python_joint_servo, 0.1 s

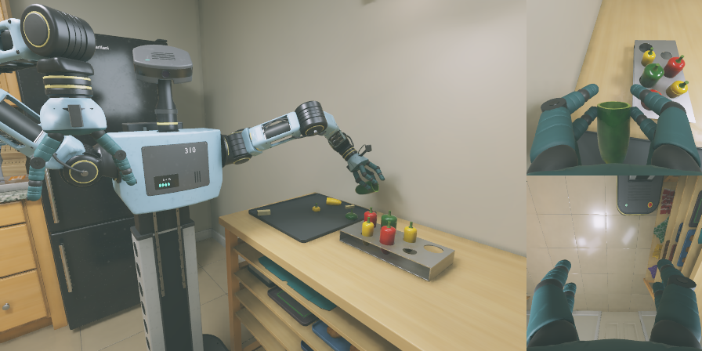R joints -11 134 39 106 -43 95 128, 382 -249 1219, 0 0 -100, 0 100 0, 112, tips 19 -66 131, 19 66 131, -19 66 131, -19 -66 131. L joints 119 31 99 90 110 86 147, 337 700 1049, 74 11 -66, 8 -99 -8, 41, tips 19 29 131, 19 -29 131, -19 -30 131, -19 30 131. Torso joints 710. Base. Camera 906 -276 1330, -78 58 -23, 60 80 -1
right.servo_j([-0.198, 2.331, 0.677, 1.856, -0.747, 1.660, 2.241])
right.gripper.move(0.112)
right.move_thumb(0.019, -0.066, 0.131)
right.move_index(0.019, 0.066, 0.131)
right.move_middle(-0.019, 0.066, 0.131)
right.move_ring(-0.019, -0.066, 0.131)
left.servo_j([2.075, 0.545, 1.727, 1.570, 1.918, 1.495, 2.572])
left.gripper.move(0.041)
left.move_thumb(0.019, 0.029, 0.131)
left.move_index(0.019, -0.029, 0.131)
left.move_middle(-0.019, -0.030, 0.131)
left.move_ring(-0.019, 0.030, 0.131)
torso.move(0.710)
base.move(0.000, 0.000, 0.000)

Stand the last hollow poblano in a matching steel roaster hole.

right.servo_j([-0.198, 2.330, 0.677, 1.856, -0.747, 1.660, 2.241])
left.servo_j([2.057, 0.456, 1.824, 1.543, 1.980, 1.422, 2.648])
left.gripper.move(0.042)
left.move_thumb(0.019, 0.029, 0.130)
left.move_middle(-0.019, -0.017, 0.129)
left.move_ring(-0.019, 0.017, 0.129)
